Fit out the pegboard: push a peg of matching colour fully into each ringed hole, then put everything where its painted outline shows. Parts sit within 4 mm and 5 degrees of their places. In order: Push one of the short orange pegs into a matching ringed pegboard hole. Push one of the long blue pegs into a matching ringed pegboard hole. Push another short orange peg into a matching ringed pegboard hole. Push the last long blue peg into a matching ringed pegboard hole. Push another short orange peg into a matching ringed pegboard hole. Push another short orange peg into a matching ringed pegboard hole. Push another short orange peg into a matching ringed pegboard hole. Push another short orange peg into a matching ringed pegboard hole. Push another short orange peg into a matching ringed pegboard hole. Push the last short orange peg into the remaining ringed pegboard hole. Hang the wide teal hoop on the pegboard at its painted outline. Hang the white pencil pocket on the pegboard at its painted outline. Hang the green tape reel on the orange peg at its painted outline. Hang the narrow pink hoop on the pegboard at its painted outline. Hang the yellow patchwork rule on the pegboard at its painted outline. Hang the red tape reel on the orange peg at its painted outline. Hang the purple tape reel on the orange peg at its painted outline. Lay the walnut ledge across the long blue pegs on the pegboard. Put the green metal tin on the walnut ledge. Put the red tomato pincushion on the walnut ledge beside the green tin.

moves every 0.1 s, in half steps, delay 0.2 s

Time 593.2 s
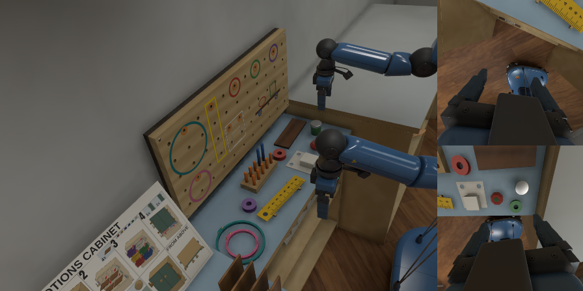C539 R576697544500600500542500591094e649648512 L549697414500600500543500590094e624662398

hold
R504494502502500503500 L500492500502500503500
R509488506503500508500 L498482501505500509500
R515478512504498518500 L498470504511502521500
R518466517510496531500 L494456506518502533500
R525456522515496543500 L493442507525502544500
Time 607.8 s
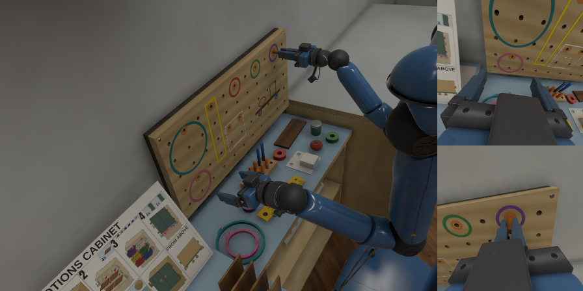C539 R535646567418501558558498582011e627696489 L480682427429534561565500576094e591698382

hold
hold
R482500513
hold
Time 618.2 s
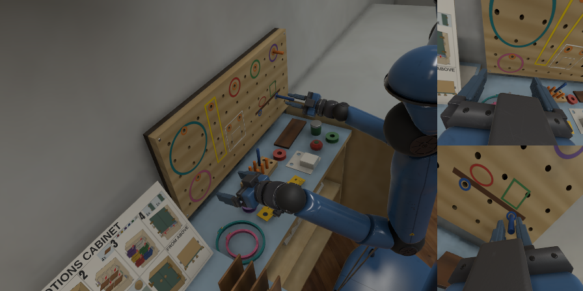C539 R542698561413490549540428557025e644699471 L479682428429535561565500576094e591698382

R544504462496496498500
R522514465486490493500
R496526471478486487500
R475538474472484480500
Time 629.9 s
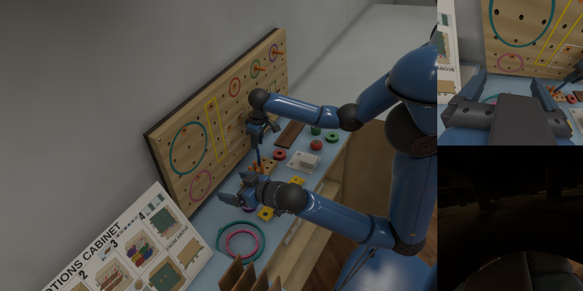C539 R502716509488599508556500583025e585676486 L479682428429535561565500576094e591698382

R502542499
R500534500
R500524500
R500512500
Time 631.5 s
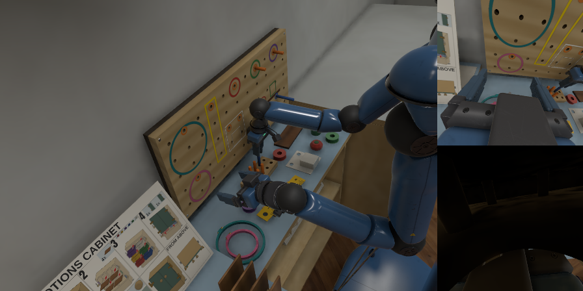C539 R502725509488599508556500583011e586678486 L479682428429535561565500576094e591698382

R503456500
R505454503501502504500
R512458511509510516500
R520468514517518525500
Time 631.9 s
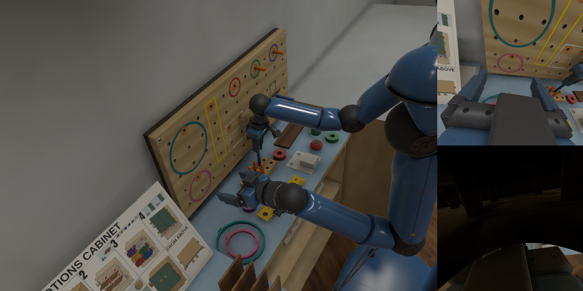C539 R503719509488599508556500583011e586677486 L479682428429535561565500576094e591698382

R528478510526522539500
R531484508533522548500
R531486502536520551500
R530486498537518555500
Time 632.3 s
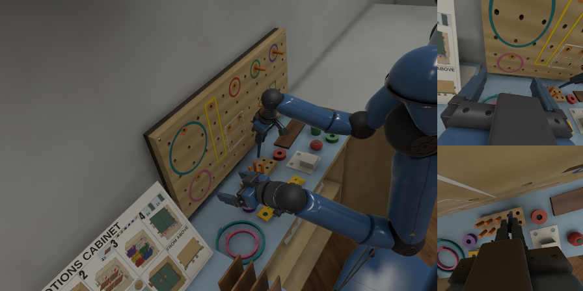C539 R507712512471593522565502576011e597686482 L479682428429535561565500576094e591698382

R531486499539514557500
R534482502539510557500
R536478508537508558500
R540478513536504556500
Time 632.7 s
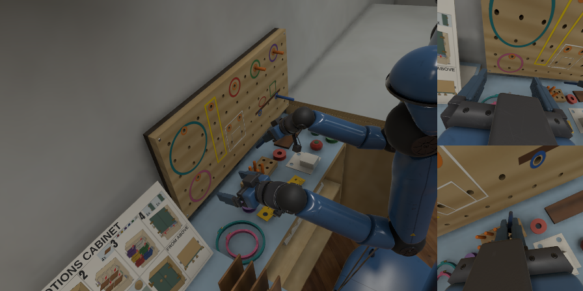C539 R515708512440560554573512568011e629698473 L479682428429535561565500576094e591698382

R541476520530498553500
R541476528526496549500
R539478535523496541500
R535482541517494535500
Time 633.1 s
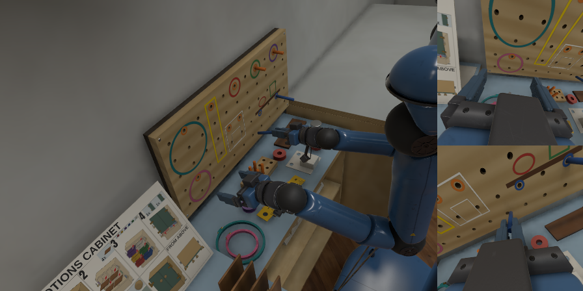C539 R522703515426521564568523570011e645699472 L479682428429535561565500576094e591698382

R528486542512494529500
R518490532507494518500
R508494522504496510500
hold
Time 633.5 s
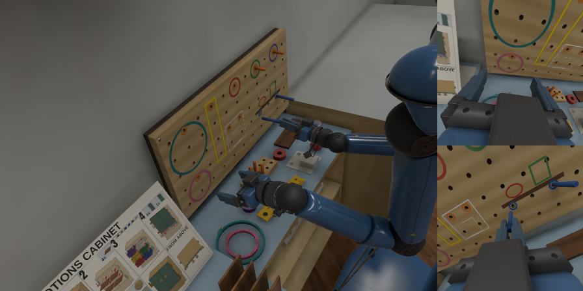C539 R531699525422490562556531576011e654698469 L479682428429535561565500576094e591698382

R500498503
hold
hold
R491498508
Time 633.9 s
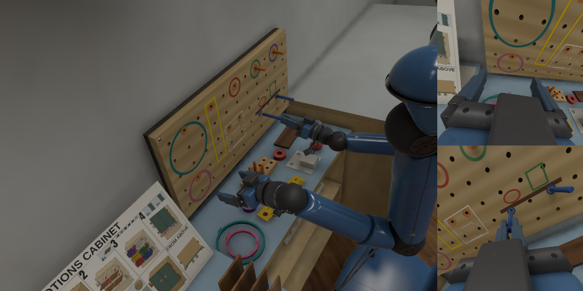C539 R531698527422487561554532577011e654698469 L479682428429535561565500576094e591698382

R482498516
R476500518
R473500518
R470500521
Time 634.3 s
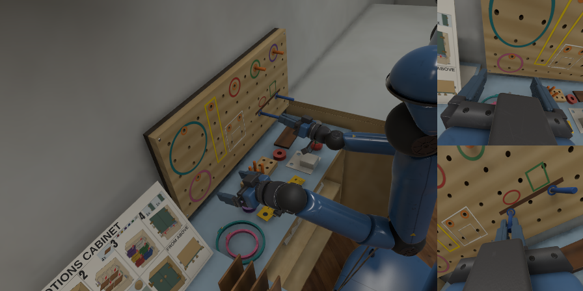C539 R528698529422487561554532577011e650699470 L479682428429535561565500576094e591698382

R464500526
R466500525
R472500519
R481500514
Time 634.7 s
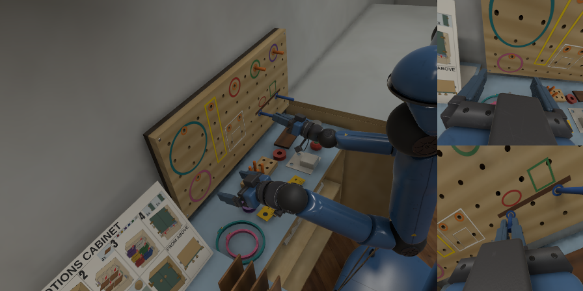C539 R523698533422487561555532577011e645699472 L480681427429534561565500576094e592698382

R482498513
hold
hold
R490500506500500500514
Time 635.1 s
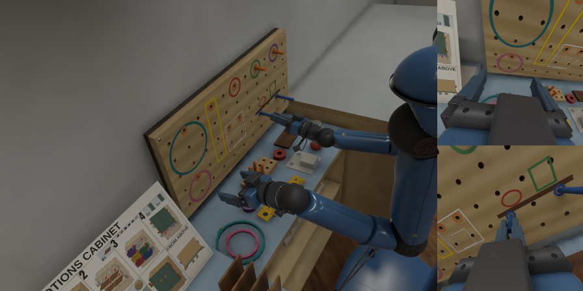C539 R522698534422487561555532577011e643699472 L480681427429534561565500576094e592698382

R497498503
hold
R498500501
R511500491
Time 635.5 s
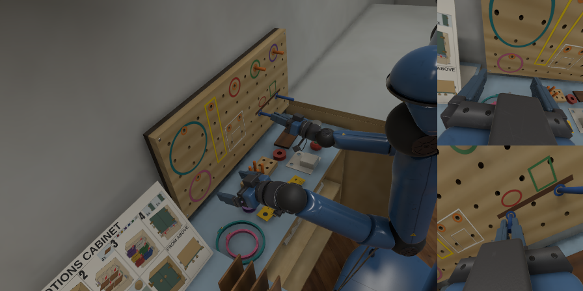C539 R522698534422487561555532577012e643699472 L479682428429535561565500576094e591698382

R529500478
R536500469
R532502464499500498500
R507514457495502488500
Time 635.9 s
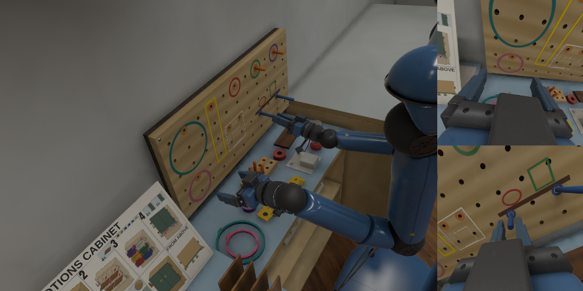C539 R526698530422487561555532577025e649699471 L479682428429535561565500576094e591698382

R481526448492504478500
R461536449487504469500
R450542451483504462500
R445544455479502455500
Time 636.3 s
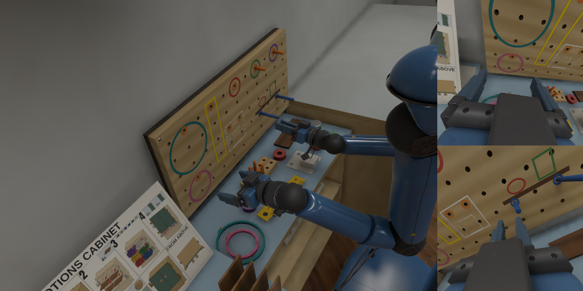C539 R525702520422499563560529575025e651698471 L479682428429535561565500576094e592698382

R445548461474498449500
R447548466470494444500
R452544473466492442500
R459538477463490442500
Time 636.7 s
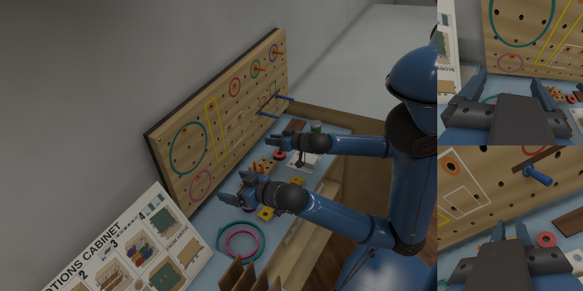C539 R512714510431543559570517570025e632698473 L479682428429535561565500576094e591698382

R465532480463488442500
R467526483463484442500
R471520485464482444500
R477514486467482447500
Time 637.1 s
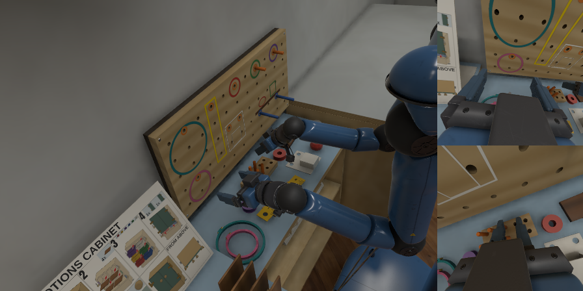C539 R503721506455582535568506573025e607691476 L479682428429535561565500576094e592698382

R480510486469482452500
R482508489477484464500
R489508491487490479500
R495506494494494490500
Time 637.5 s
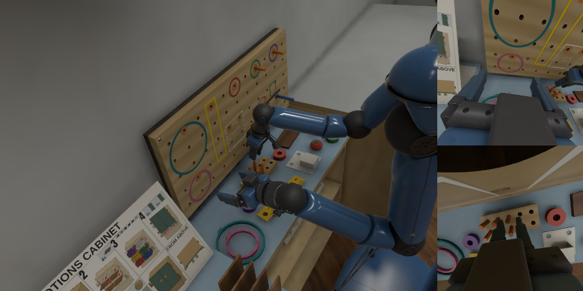C539 R498724503484598511558500582025e586678483 L479682428429535561565500576094e592698382

hold
hold
hold
R500502500
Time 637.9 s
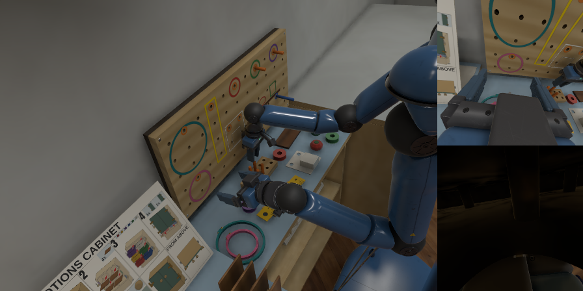C539 R497725502489599508556500583025e582675483 L479682428429535561565500576094e591698382

R502512499
R502524499
R502534499
R502540499
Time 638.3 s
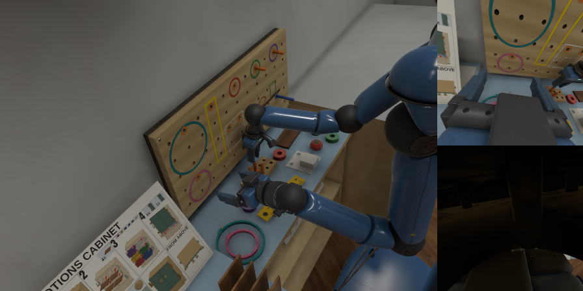C539 R498728502489599508556500583025e583675483 L479682428429535561565500576094e591698382

R502536499
R500524500
R500512500
hold
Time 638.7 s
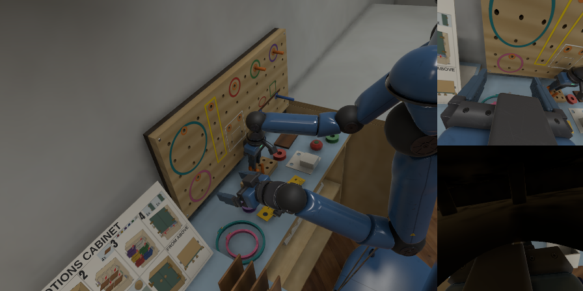C539 R498735502489599508556500583025e583676483 L479682428429535561565500576094e591698382

hold
R501498502500500500475
hold
R500500500
hold
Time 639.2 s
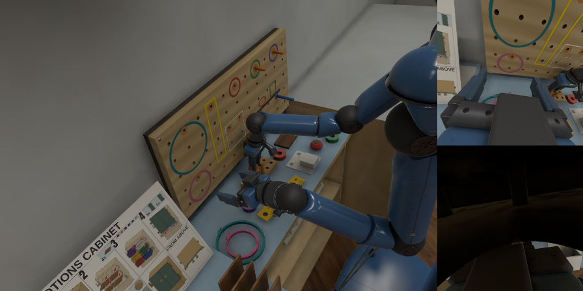C539 R498736502488599508556500583025e583676483 L479682428429535561565500576094e591698382

hold
hold
hold
hold
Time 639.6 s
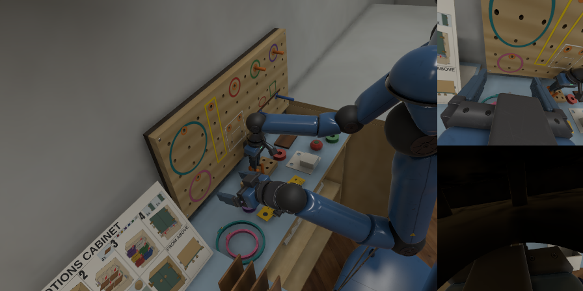C539 R498736502488599508556500583011e583676483 L479682428429535561565500576094e591698382

R500482500
R500462500
R500448500501500502500
R499436498505500506500
R500422497514502519500
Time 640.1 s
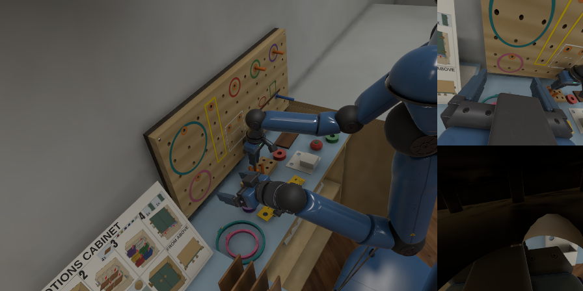C539 R498730502488599508556500583011e583676483 L479682428429535561565500576094e591698382

R502412496523502530500
R503408497530502538500
R504406499534502545500
R506404500536502548500
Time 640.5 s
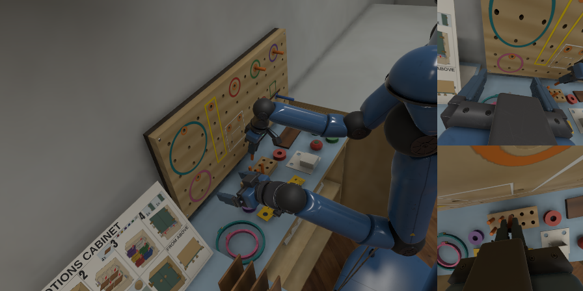C539 R498712501471593521557499582011e589681480 L479682428429535561565500576094e591698382

R507404502536500548500
R508404501538500549500
R508402501538500549500
R510400502538498549500
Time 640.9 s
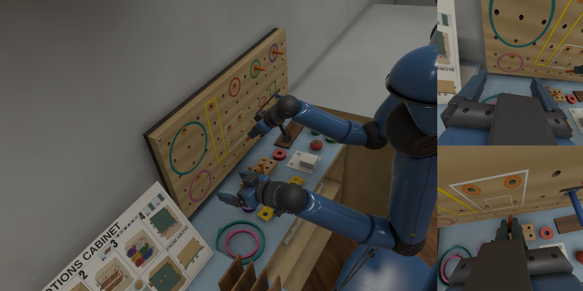C539 R499691502442569543558498582011e601689474 L479682428429535561565500576094e591698382

R511398504536498551500
R511396504535498549500
R510396502533498548500
R507402505531498545500
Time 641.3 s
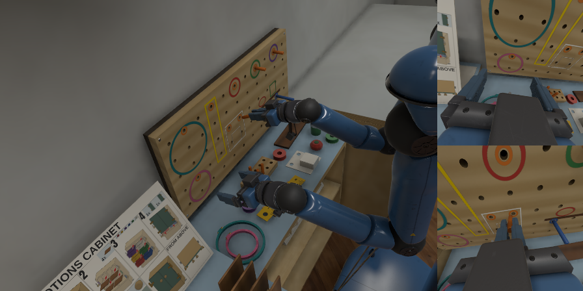C539 R502666502421524557558497581011e616695471 L479682428429535561565500576094e591698382

R504416505527498537500
R500438506521498527500
R495464507512500516500
R495484504
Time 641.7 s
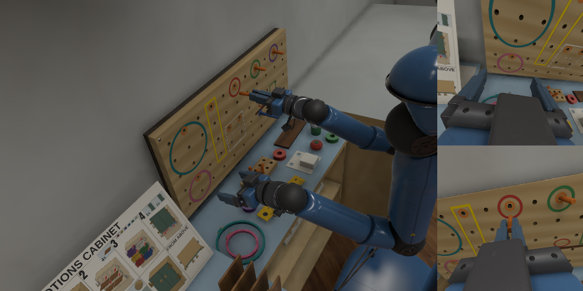C539 R503649503419493558558497582011e619696471 L479682428429535561565500576094e591698382

R497494500501500502500
hold
R500500500
R498500501
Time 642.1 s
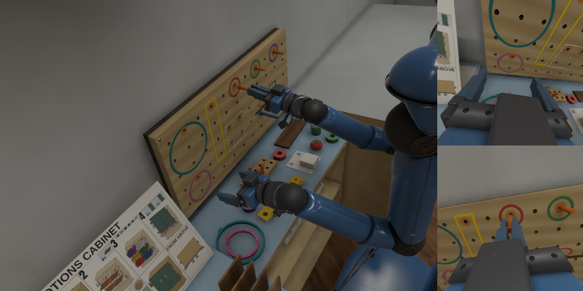C539 R503645504419487557558497581011e618695472 L479682428429535561565500576094e591698382

R491500508
R482500516
R476502518
R473500518
R470500521
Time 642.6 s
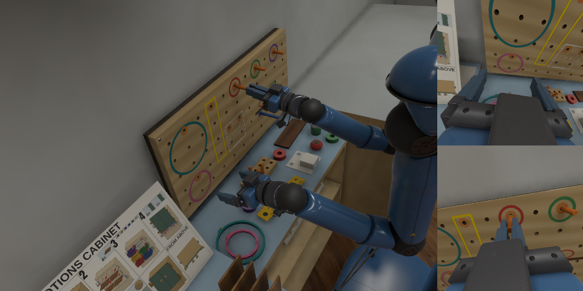C539 R501645506419487557558497581011e616695472 L479682428429535561565500576094e591698382

R464500526
R461500528
R466502525
R476502518
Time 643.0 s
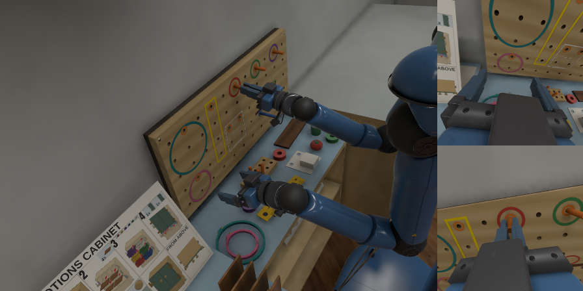C539 R495645510419487557558497581011e610693474 L480681427429534561565500576094e592698382

hold
hold
hold
R491502508500500500514 L494510518497500497460
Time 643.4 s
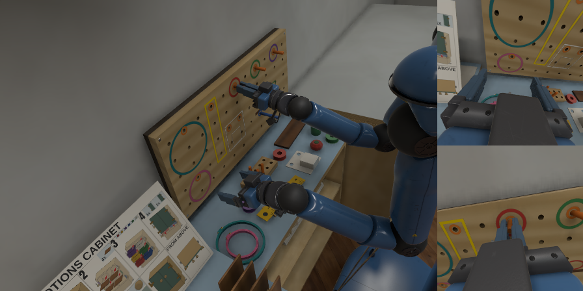C539 R493645511419486557558497581011e610693474 L480681427429534561565500576094e592698382

R497502503 L495520534495498494460
R498502501 L494536551490496485460
L495548565483496475500
L497560576477496467460
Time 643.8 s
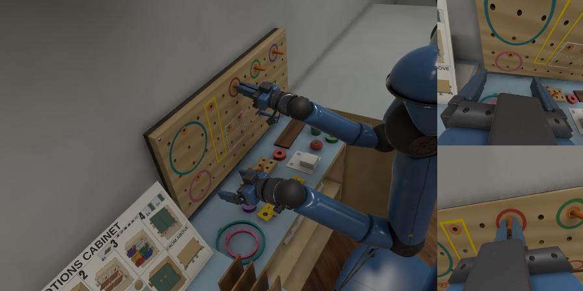C539 R493645511419486557558497581011e610693474 L479685432429539559564500577094e591698382

L500568582473494463460
L504572584472494461461
R503500500 L510570584472496461500
R513500491 L514566586470498460500
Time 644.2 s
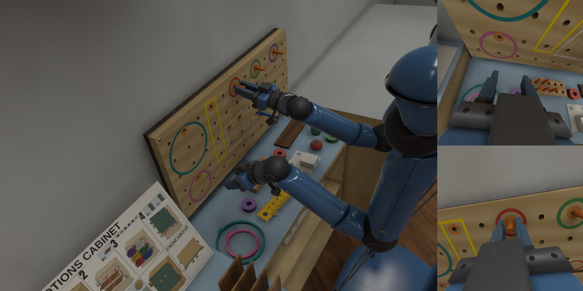C539 R493646511419486557558497581025e610693474 L479701452443569545560498580035e573698389

R528500481 L517562586470498460500
R552502468 L521556588472496461500
R572510464497500500500 L525550587473498463500
R594528477495502497500 L526540578476498466500
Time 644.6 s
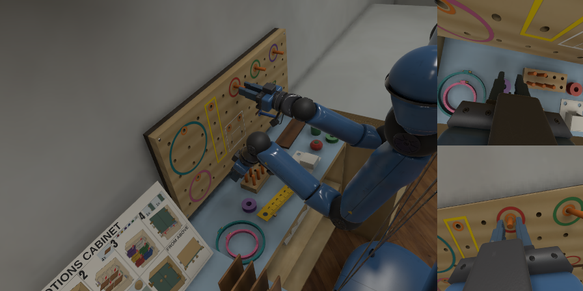C539 R499646507419486557558497581025e616695473 L482715472466591525557499582025e557692407

R607546498492502494500 L526532567478498471500
R609558519489504491500 L521526545486500481500
R610566535485506489500 L511522525494500490500
R606568543484506488500 L505514509496500495500
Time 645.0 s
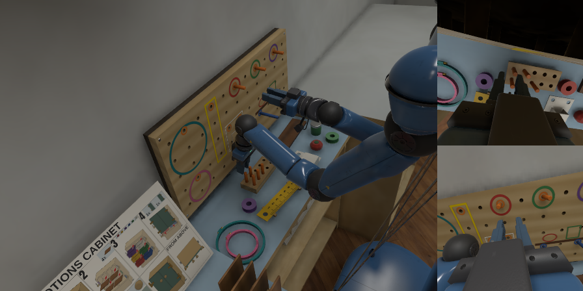C539 R521655506420494559559499580025e638699472 L487723486487599509556500583025e547682423

R601568550485506486500
R600570554487506485500
R598570555487508485500
R598570555490508485500
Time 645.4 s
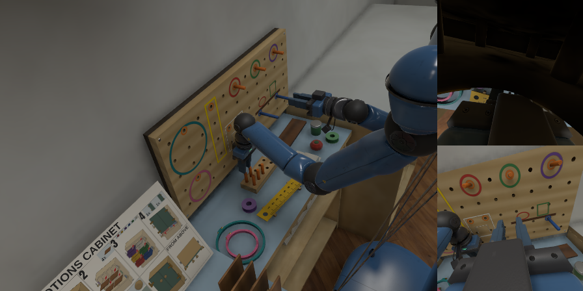C539 R544671516422509562562502578025e663696470 L488725488489599507556500583025e546681424

R597570554491506487500
R590568549494506490500
R581560541495506491500
R559544528498504494500
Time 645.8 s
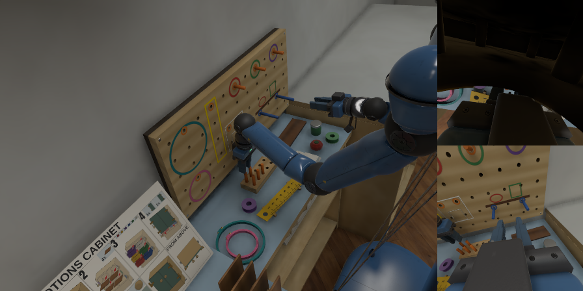C539 R566686528427521565566501575025e678690454 L488725488488599507556500583025e546681424

R536524517
R516512510
R505504503
hold
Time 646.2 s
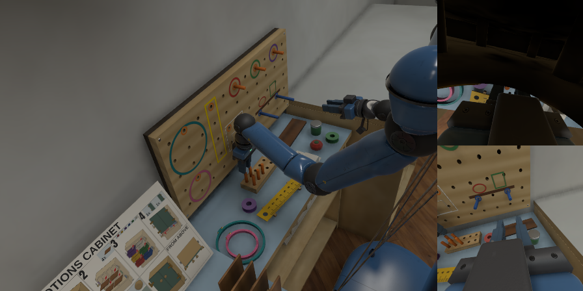C539 R575693532428523565567500574025e678686443 L488725487488599507556500583025e546681424

hold
L500510500
L498524501503502500500
L498536501
L500540500500500500500
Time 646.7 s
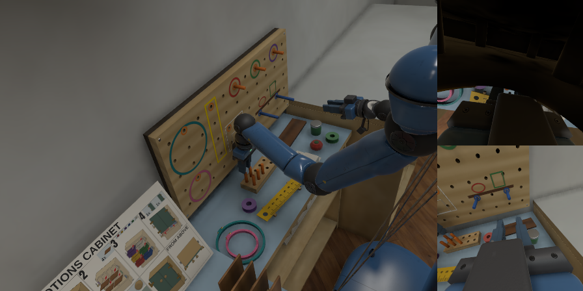C539 R575693532428523566567500574025e678686443 L488727488489599507556500583025e547682424

L500534500
L501522502
L500510500
hold
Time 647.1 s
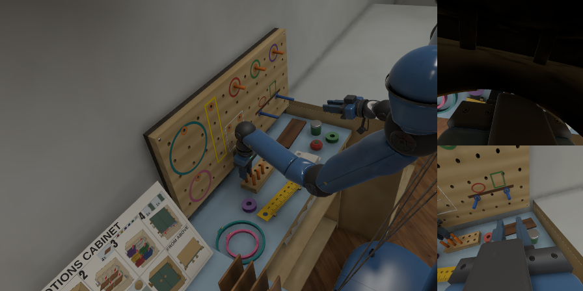C539 R575693532428523566567500574025e678686443 L488735488489599508556500583025e547682423

L500500500
L500500500500500500475
hold
hold
hold
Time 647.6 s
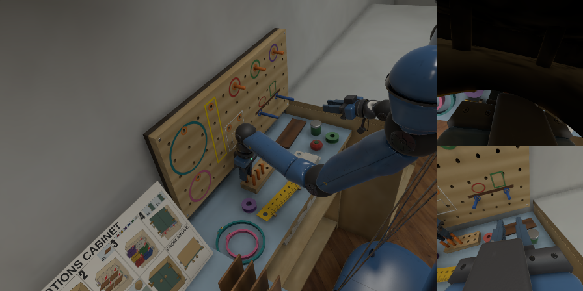C539 R575693532428523566567500574025e678686443 L488736488489599508556500583025e547682423

hold
hold
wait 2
L500484500
L500466500
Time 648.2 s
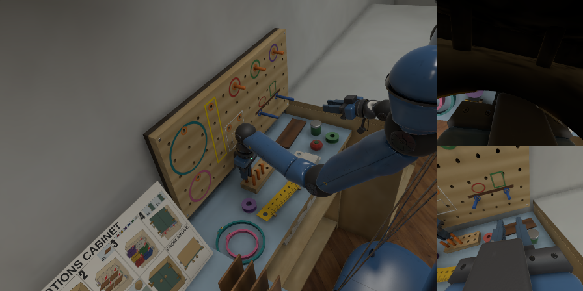C539 R575693532428523566567500574025e678686443 L488735488489599508556500583011e547682423

L499450498501500502500
L496440495504500505500
L490428485510498515500
L481420475517498525500
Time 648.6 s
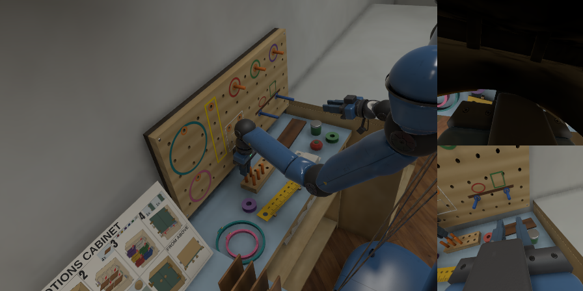C539 R575693532428523566567500574025e678686443 L487729488488599509556500583011e547682423

L473416463522498534500
L469412455527498540500
L468412451530498543500
L470414450530498543500
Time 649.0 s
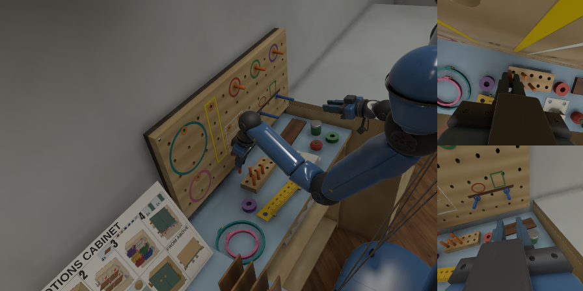C539 R575693532428523566567500574025e678686443 L484711483471593520555500583011e551687417

L471414448530498543500
L471414448529498546500
L471414448529500546500
L473412447531500545500
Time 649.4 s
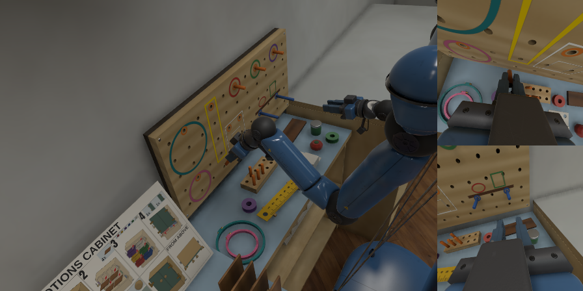C539 R575693532428523565567500574025e678686443 L476689470440569541555498584011e562695401

L475410447531500545500
L475410447531500545500
L474408449531502545500
L474410451531502545500
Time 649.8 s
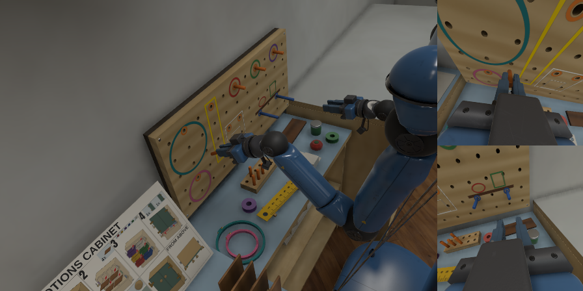C539 R575693532428523565567500574025e678686443 L471672460424539552555498583011e568697393

L475418458527502540500
L477428467524500534500
L479452479518500524500
L482472492509500513500
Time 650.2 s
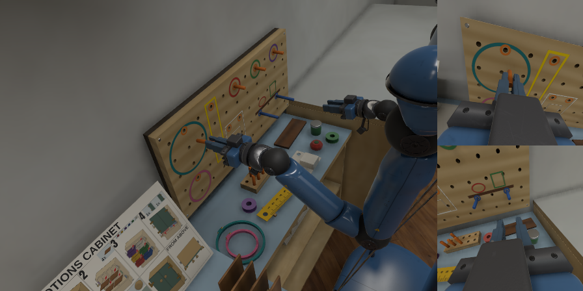C539 R575693532428523566567500574025e678686443 L465651449418497558558498582011e573698388

L490486498505500506500
hold
hold
hold
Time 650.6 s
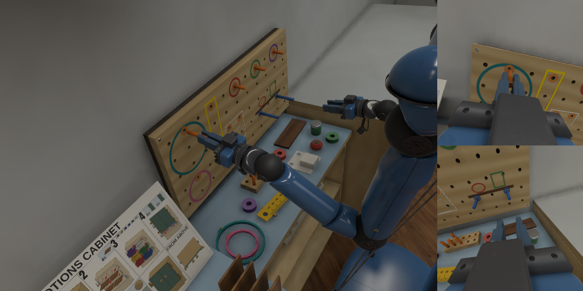C539 R575693532428523566567500574025e678686443 L462645447419486557558497581011e571698388

L491500508
L481500514
L481500514
L484500512
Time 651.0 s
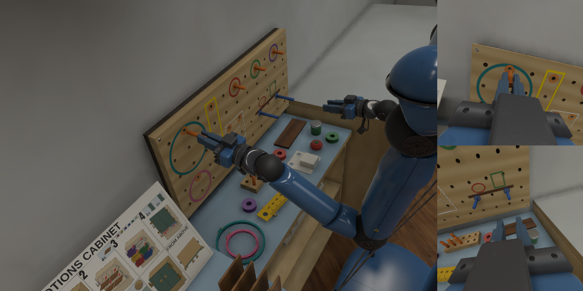C539 R575693532428523566567500574025e678686443 L462645447419486557558497581011e571698388

L486498512
L488500510
L488500508
hold
